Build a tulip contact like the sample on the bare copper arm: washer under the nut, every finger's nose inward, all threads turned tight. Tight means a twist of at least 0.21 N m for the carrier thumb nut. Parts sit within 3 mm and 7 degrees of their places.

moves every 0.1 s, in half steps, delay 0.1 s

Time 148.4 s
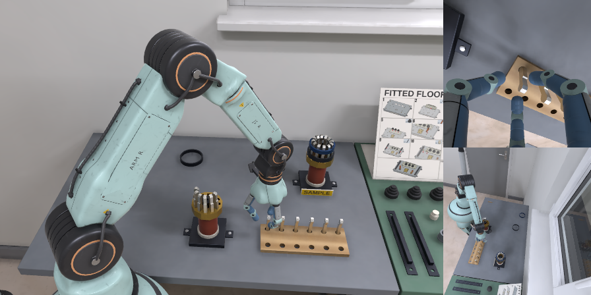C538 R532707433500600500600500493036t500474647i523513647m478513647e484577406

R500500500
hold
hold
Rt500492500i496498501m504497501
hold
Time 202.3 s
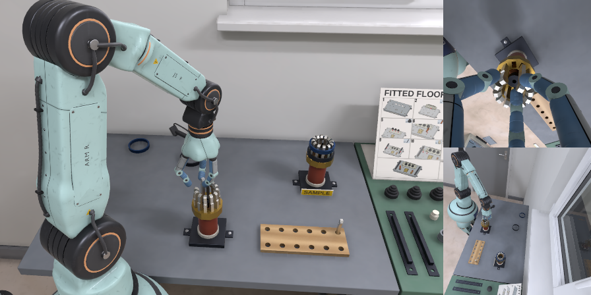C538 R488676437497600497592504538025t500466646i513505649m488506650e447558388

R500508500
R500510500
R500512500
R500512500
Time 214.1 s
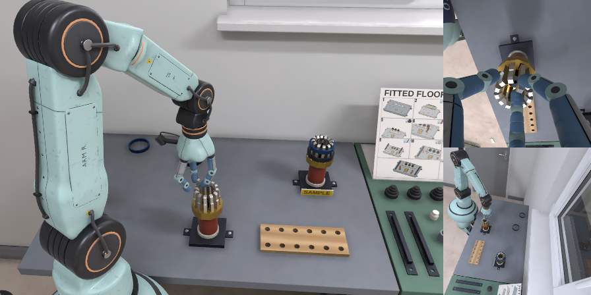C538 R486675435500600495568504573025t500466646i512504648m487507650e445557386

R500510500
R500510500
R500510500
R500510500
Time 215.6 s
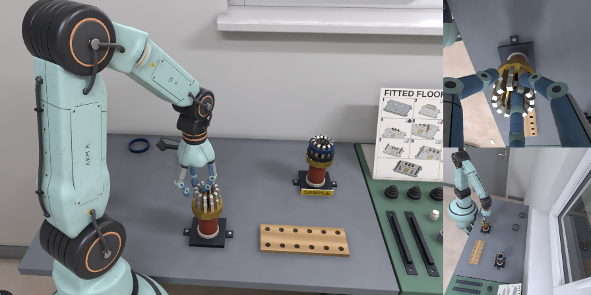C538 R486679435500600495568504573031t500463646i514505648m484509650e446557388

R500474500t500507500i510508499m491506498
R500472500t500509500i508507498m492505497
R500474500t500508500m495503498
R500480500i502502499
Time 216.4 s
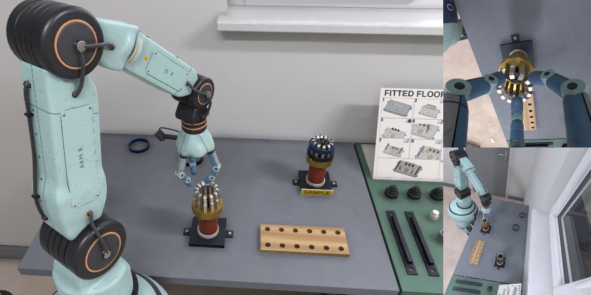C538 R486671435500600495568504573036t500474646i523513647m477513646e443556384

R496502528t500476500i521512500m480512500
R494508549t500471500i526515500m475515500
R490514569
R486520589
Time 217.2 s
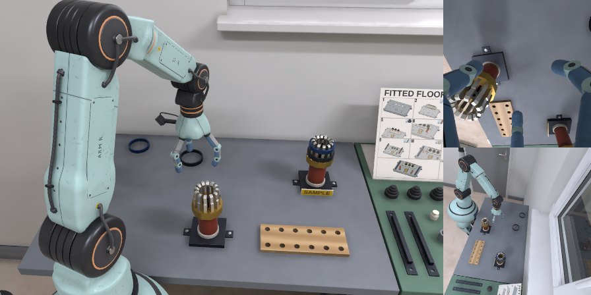C538 R482677462500600494568504573099t500443647i550529647m450529647e450563403

R484526610
R484526610506500500500
R484528610
R486532608
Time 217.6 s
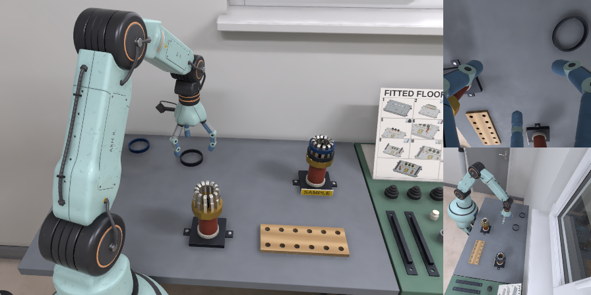C538 R478683489500600497568503573100t500442647i550529647m450529647e453575424

R487540604506500500500
R488556590
R490570575
R493578555
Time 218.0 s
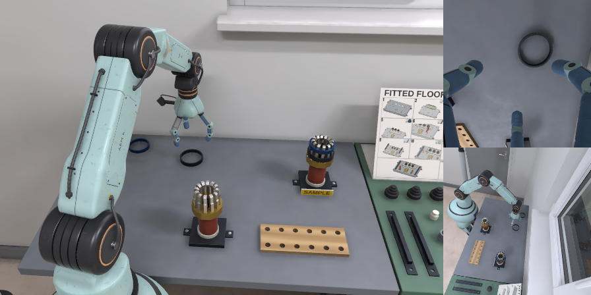C538 R475693510500600498568501573100t500442647i550529647m450529647e455590439

R497576535
R499558517
R500540506
R500518500503500500500
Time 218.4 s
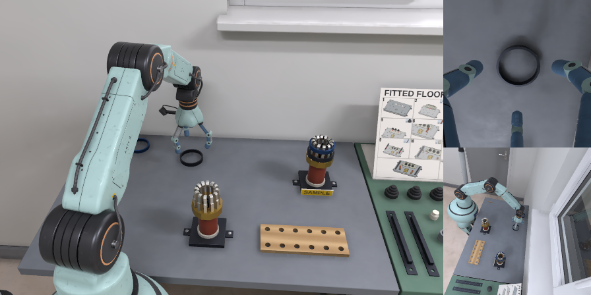C538 R475708516500600499568501573100t500442647i550529647m450529647e455600446

R500508500
hold
hold
hold
R500524500
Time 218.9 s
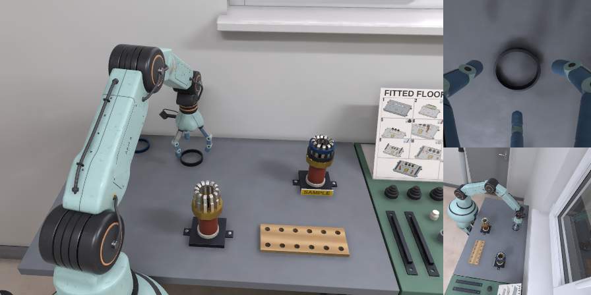C538 R475709517500600500568500573100t500442647i550529647m450529647e456600446

R499550499
R497554500
R499542501
R500524500
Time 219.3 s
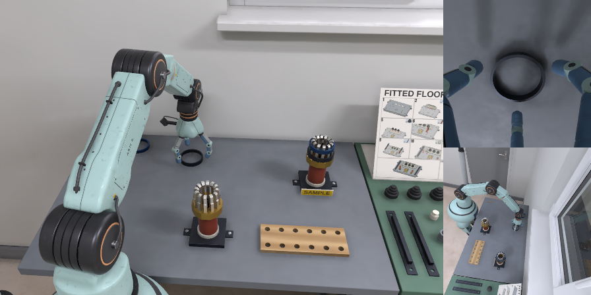C538 R474718517500600500568501573100t500442647i550529647m450529647e456605449

hold
hold
hold
Rt500512500i490494500m510494500
hold
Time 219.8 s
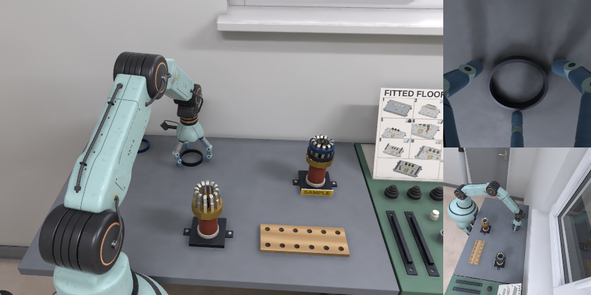C538 R474720516500600500568500573099t500443647i550529647m450529647e456606449

Ri490494500m510494500
Rt500504500i496498500m504498500
Rt500501500i497498500m503498500
Rt500508499i488494498m512493498
Rt500515497i480489495m520489495
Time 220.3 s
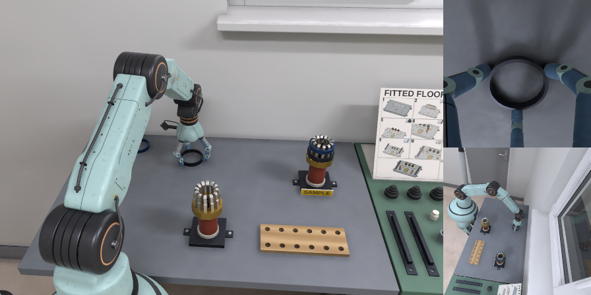C538 R474720516500600500568500573077t500454647i540523647m459523647e456606449

Rt500518496i478487494m522487494
R500490500
R501472499t500516497i479488495
R502448493
R504422483
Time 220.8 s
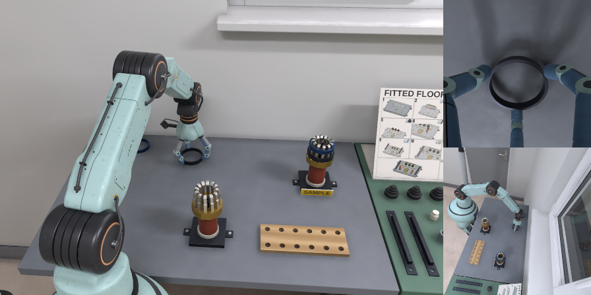C538 R475716516500600500568500573076t500454646i540523646m460523646e456602447

R507404466
R511402447
R514410427
R519426412
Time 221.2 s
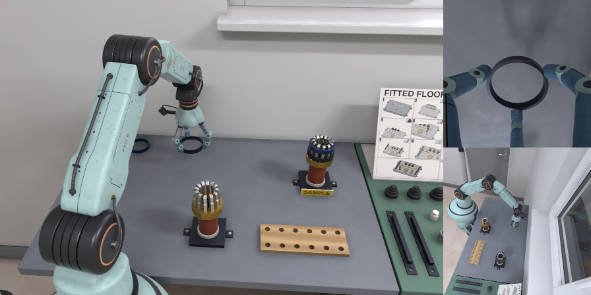C538 R476697507500600500568500573076t500454646i540523646m460523646e455585435

R523442398
R524452391
R526458386
R525462385
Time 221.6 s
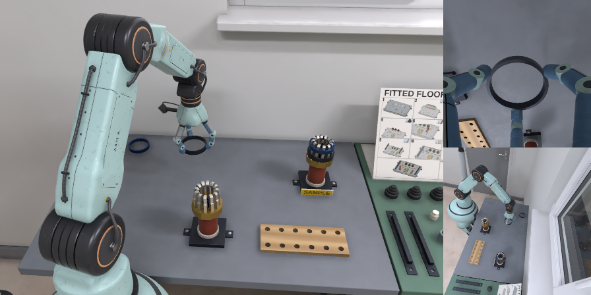C538 R481684485500600501568500573076t500454646i540523646m460523646e454570417

R525462385
R525462385
R525462385
R525464388
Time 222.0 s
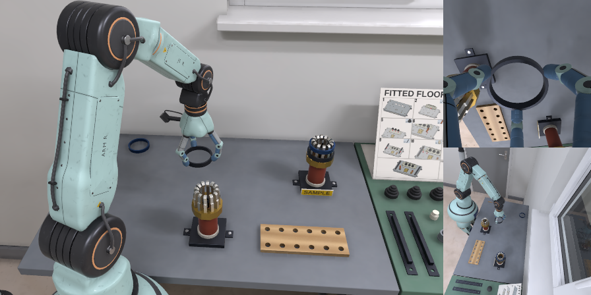C538 R486676461499600501568500573076t500454646i540523646m460523646e450561398

R524468393
R521476405
R519492423
R514514444499500499500
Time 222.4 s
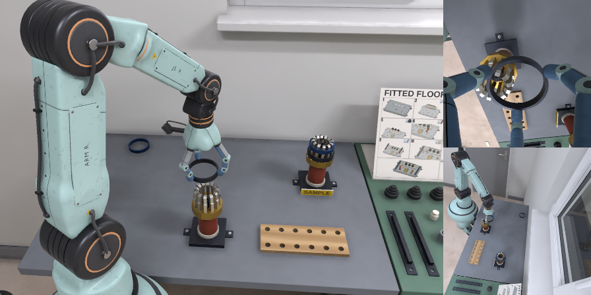C538 R490670439499600501568500573076t500454646i540523646m460523646e444557384

R509528465
R504530483
R500524494
hold
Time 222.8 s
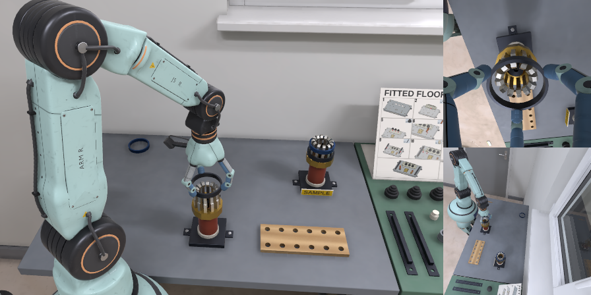C538 R492675432500600501568500573076t500454646i540523646m460523646e445557384

R500502500
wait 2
R500500500
R500504500
R499506499
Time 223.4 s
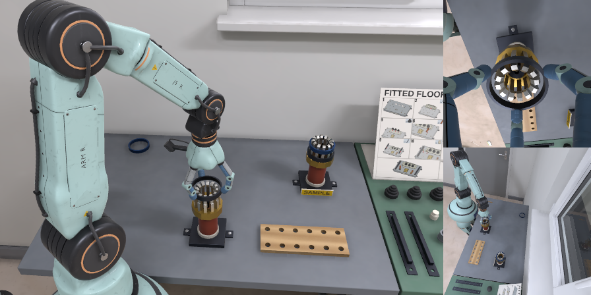C538 R492677432500600500568500573076t500454646i540523646m460523646e446557385

R499506499
R500508500
R500510500
R500510500
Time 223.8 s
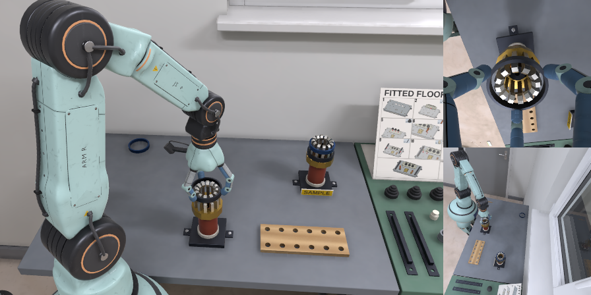C538 R492679432500600500568500573076t500454646i540523646m460523646e447557386

R500510500
R500510500
R500510500
R500510500
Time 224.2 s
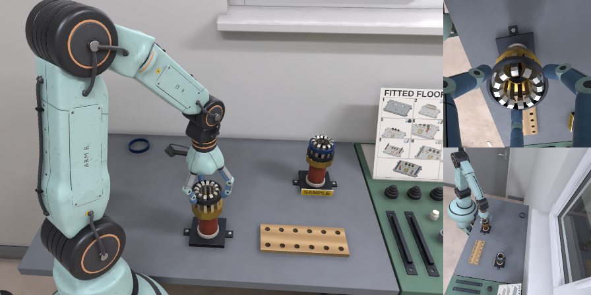C538 R492681432500600500568500573076t500454646i540523646m460523646e448558388

R500510500
R500510500
R500510500
R500510500
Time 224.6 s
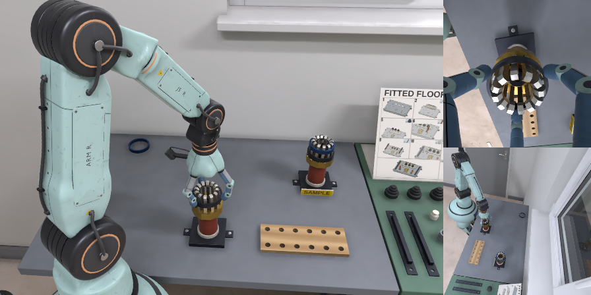C538 R492683432500600500568500573076t500454646i540523646m460523646e449558389

R500510500
R500512500
R500512500
R500510500
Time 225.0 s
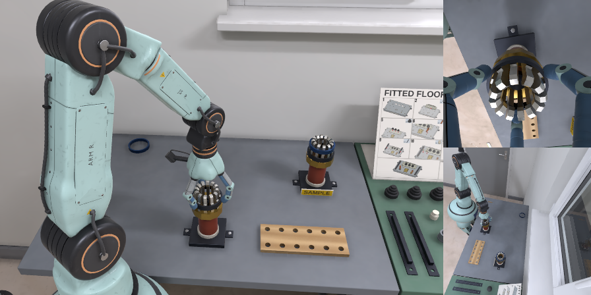C538 R492686432500600500568500573076t500454646i540523646m460523646e451559391

R500510500
R500510500
R500510500
R500508500
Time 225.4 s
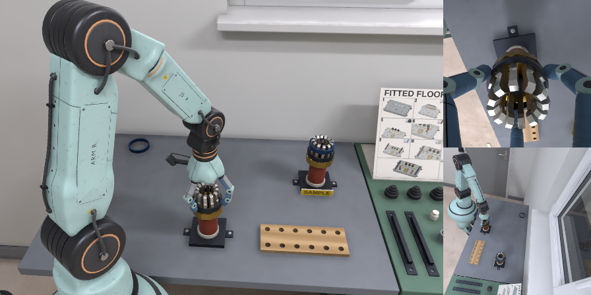C538 R492688432500600500568500573076t500454646i540523646m460523646e452559392

hold
hold
R500500500
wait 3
Rt500510499i487493498m513492498
R500502500t500502500i498499500m502499500
Rt500498500i501501500m499501500
Rt500496500i503502500m497502500
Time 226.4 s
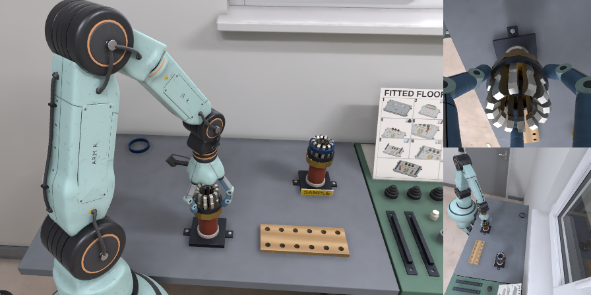C538 R492689432500600500568500573078t500454647i541523647m459524646e452559393

Rt500492500i506504500m494503500
Rt500491500i508505500m492505500
Rt500494500i505503500m495503500
Rt500498500
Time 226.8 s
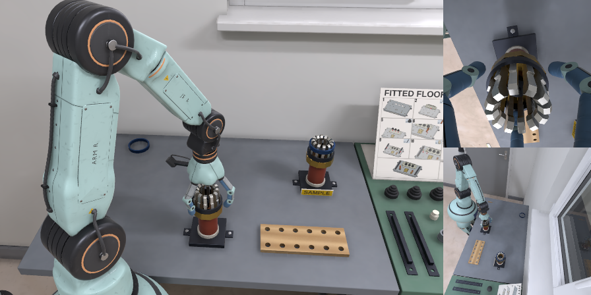C538 R492689432500600500568500573096t500444647i548528647m452528647e452560393

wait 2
R500494500
R500478500
R500458500
R500438500
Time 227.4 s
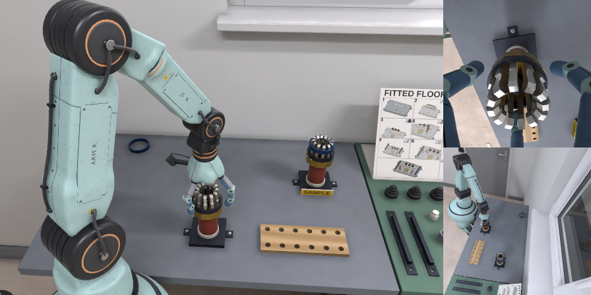C538 R492686432500600500568500573096t500444647i548528647m451528647e450558390

R497428503
R493432510
R485452519499498501500
R476478536499496501500
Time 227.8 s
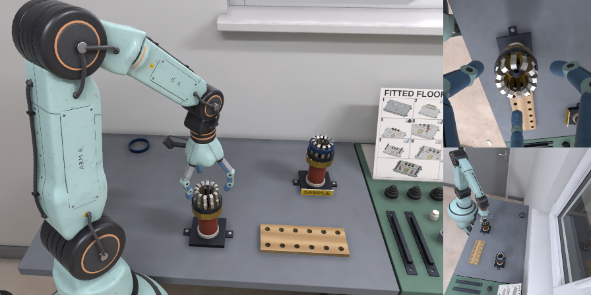C538 R491671434500600500568500573096t500444647i548528647m451528647e443556383

R467502555500494500500
R456520570500494500500
R446530583500494500500
R441532590501492501500
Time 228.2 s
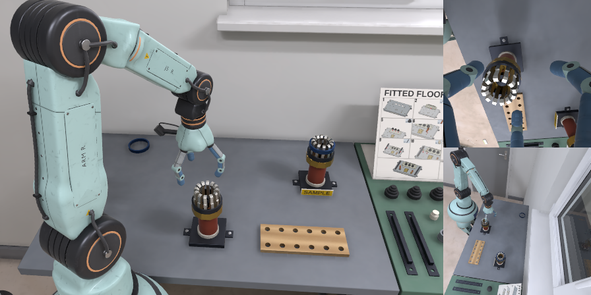C538 R484672444500600500565500576096t500444647i548528647m451528647e444557387

R440534591501490501500
R439536594501488501500
R438536595501488501500
R438536595503488500500
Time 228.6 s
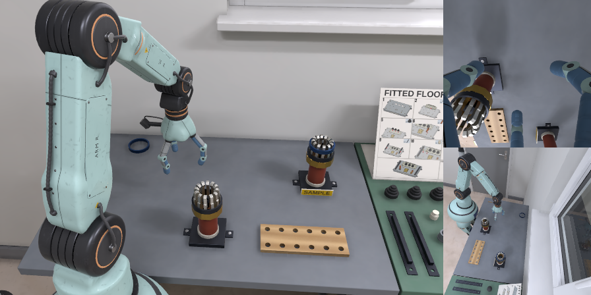C538 R470680466500600499559501581096t500444647i548528647m451528647e446563405

R438536592503488500500
R438536592501488501500
R439534594501488501500
R441536595501488501500
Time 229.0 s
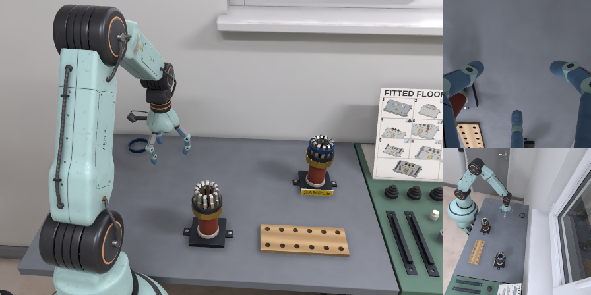C538 R456687486500600499551501586096t500444647i548528647m451528647e444572421

R438536595501490501500
R439536594503490500500
R439534594503490500500
R439536594501490501500
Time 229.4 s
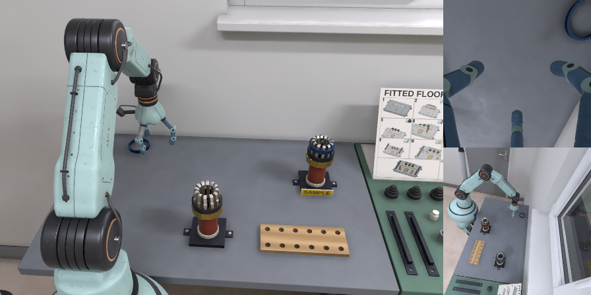C538 R443695507501600499544501590096t500444647i548528647m451528647e439585437

R441536592501492501500
R444534590
R449532580503496500500
R458534563
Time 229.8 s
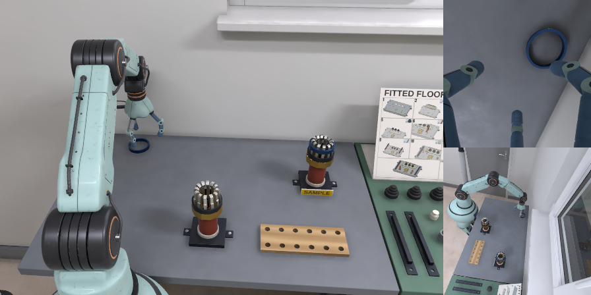C538 R430702526500600499540501592096t500444647i548528647m451528647e433603450

R470534547
R485528528
R494520514
hold
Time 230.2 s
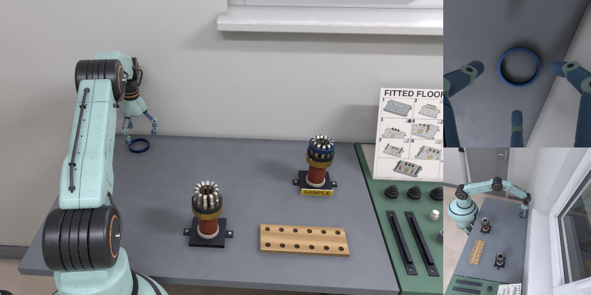C538 R425708535501600499539500592096t500444647i548528647m451528647e430614455

R500502500501500501500
hold
hold
hold
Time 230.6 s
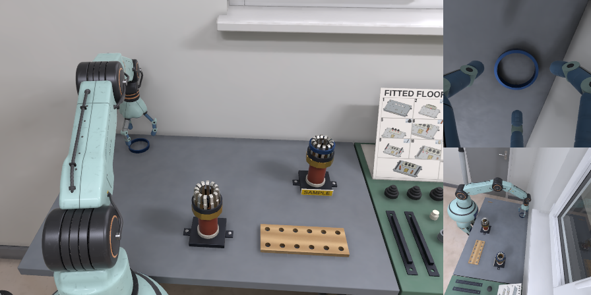C538 R425709535500600500539500592096t500444647i548528647m451528647e431614455

R500526500
R500550497
R500556497
R500544500
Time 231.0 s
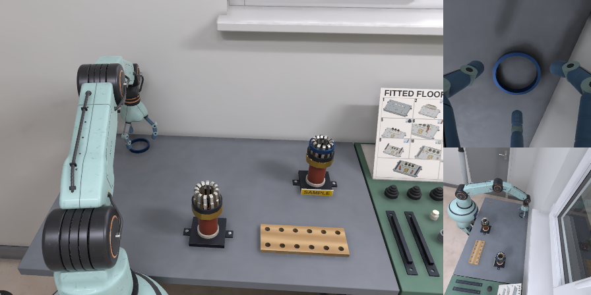C538 R425716535500600500539500592096t500444647i548528647m451528647e430618456

R500524500
hold
R500500500
hold
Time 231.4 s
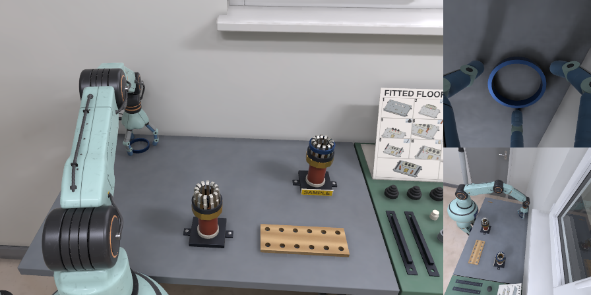C538 R425721535500600500539500592096t500444647i548528647m451528647e430619457

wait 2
Rt500513500i490494500m510494500
Rm511494500
Rt500512500i490494500m510494500
Rt500501500i497498500m503498500
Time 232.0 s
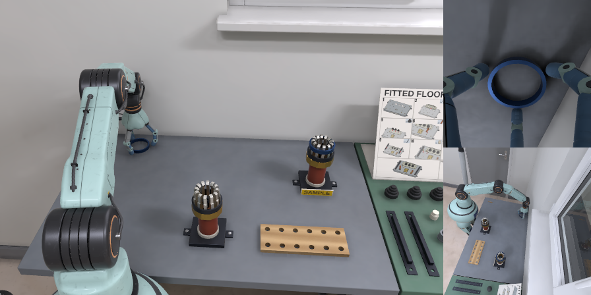C538 R425721535500600500539500592079t500454647i542524647m458524647e430619457

Rt500505499i491495499m508495499
Rt500512497i483490496m516491496
Rt500516496i479488494m520489494
hold
R500492497m519490495
R503480494
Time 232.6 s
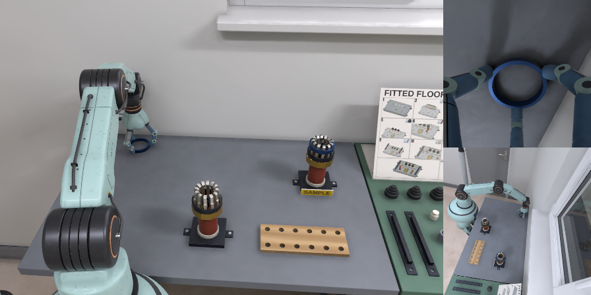C538 R425720535500600500539500592072t500457646i538522646m462521646e430619457

R511468485
R521458467
R535452449
R545456431
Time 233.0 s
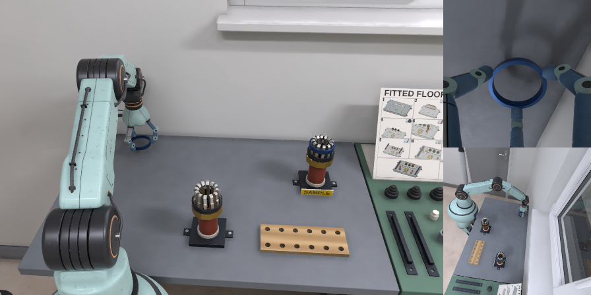C538 R429712528500600500539500592072t500457646i538522646m462522646e433607452

R554456420
R557456415
R557456412
R560454409
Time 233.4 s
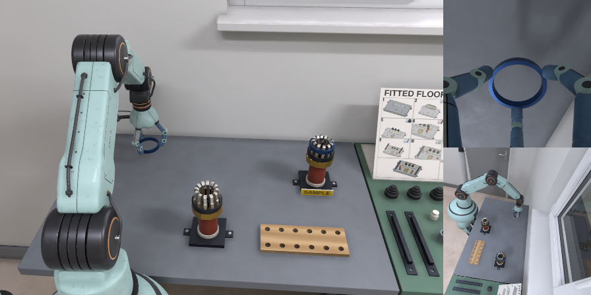C538 R441703510500600501539499592072t500457646i538522646m462522646e439588440

R560452409
R562454411
R560454412
R560454412
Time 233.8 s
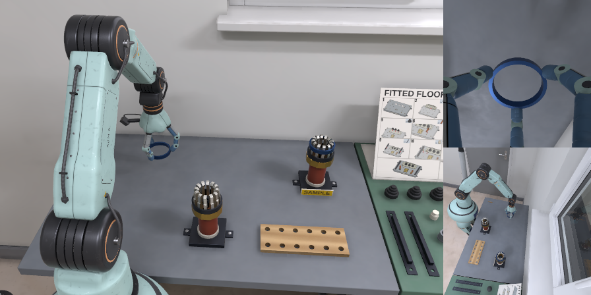C538 R454693490500600501539499592072t500457646i538522646m462522646e444574424

R560454409
R559454410
R559454413
R559456413
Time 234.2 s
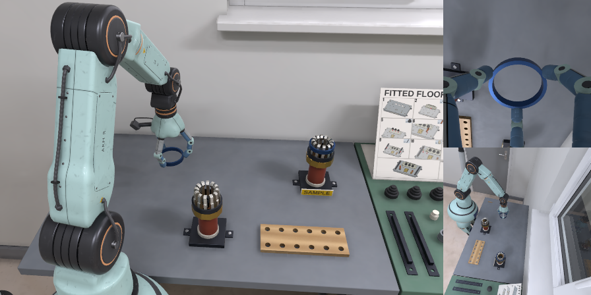C538 R466683471499600501539499592072t500457646i538522646m462522646e447564407

R560456412i481488495
R560454412
R560454412
R559454413
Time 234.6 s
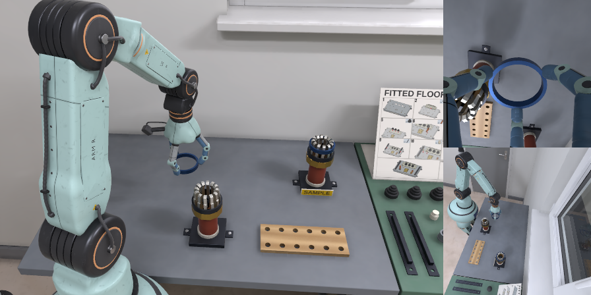C538 R479673451499600501539500592072t500457646i539522646m462522646e445558391

R556460422
R548472431
R541490444
R531510460
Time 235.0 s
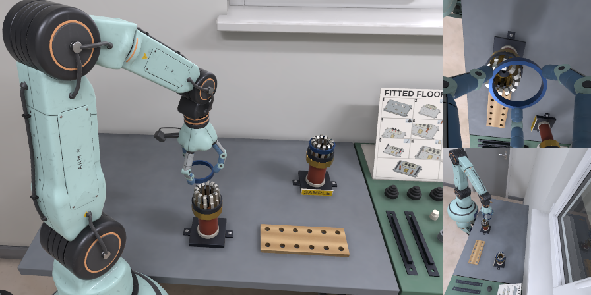C538 R488668437499600501539500592072t500457646i539522646m462522646e442556383

R519526477
R509528489
R504520496
hold
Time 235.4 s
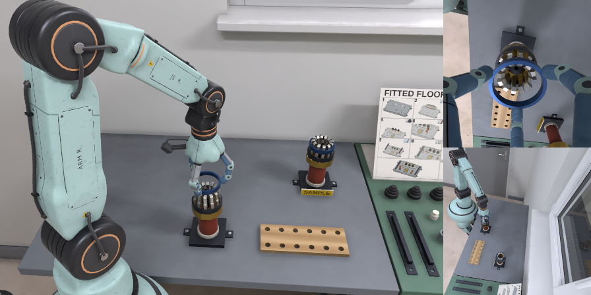C538 R492672432499600500539500592072t500457646i539522646m462522646e444556383

R500502500
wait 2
R500502500
R500504500
R500506500
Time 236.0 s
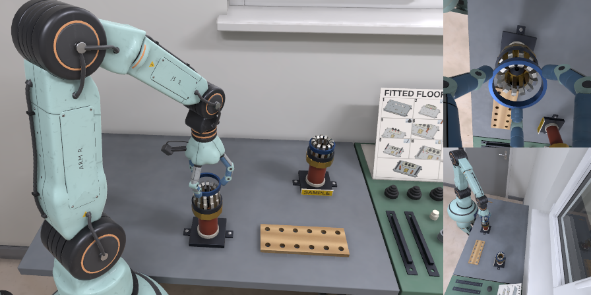C538 R492674432500600500539500592072t500457646i539522646m462522646e444557384

hold
R500504500
R500508500
R500510500
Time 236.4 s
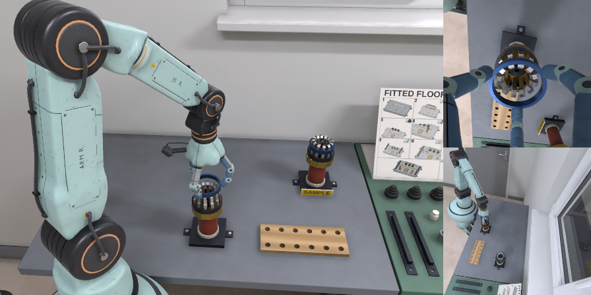C538 R492675432500600500539500592072t500457646i539522646m462522646e445557384

R500510500
R500510500
R500510500
R499510499
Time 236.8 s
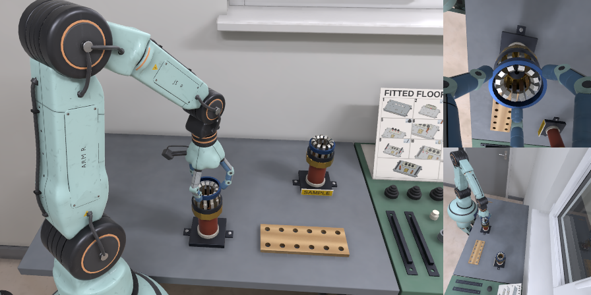C538 R492677432500600500539500592072t500457646i539522646m462522646e446557386

R499510499
R500512500
R500512500
R500510500
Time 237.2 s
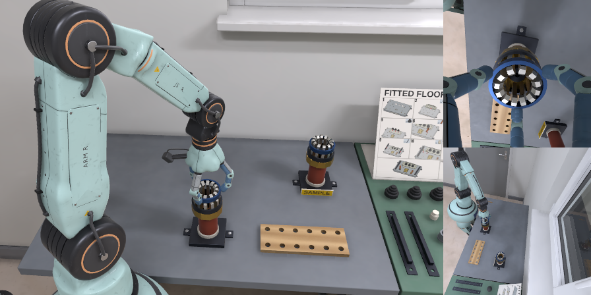C538 R492679432500600500539500592072t500457646i539522646m462522646e447557387

R500510500t500514497m518489495
R500508500
hold
hold
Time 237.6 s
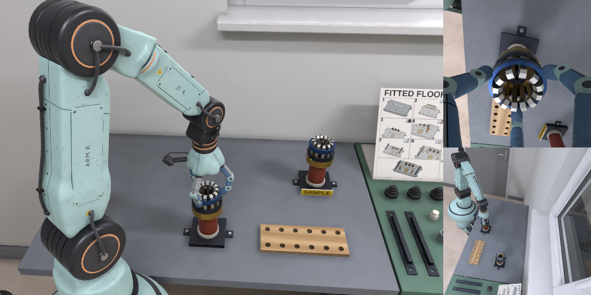C538 R492681432500600500539500592072t500456646i539522646m462521646e448558388

R500502500t500507499i490494498m509494498
Rt500499500i499500500m501500500
Rt500498500i502501500m498501500
Rt500496500i503502500m497502500
Rt500490500i509505500m491505500
Rt500486500i513507500m487508500
Ri509506500m490506500
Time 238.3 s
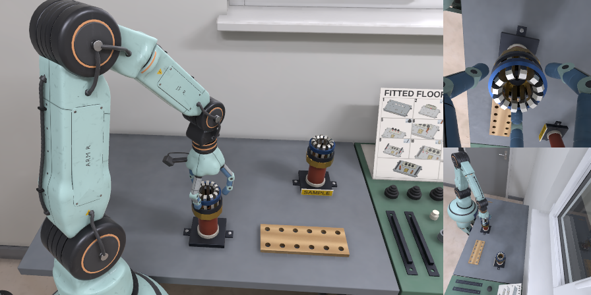C538 R492682432500600500539500592093t500445646i548527647m453527646e448558388

hold
Ri501501500m499501500
hold
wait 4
R500492500
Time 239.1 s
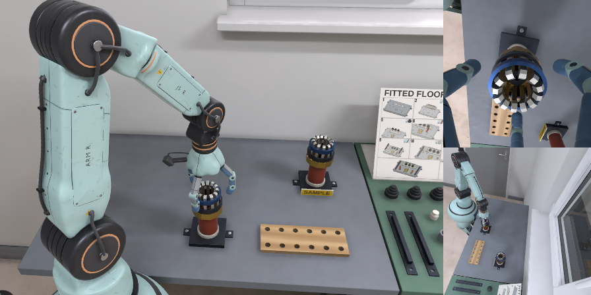C538 R492682432500600500539500592104t500440646i552530647m448530646e448558388

R500480500
R500460500
R500438500
R500428500
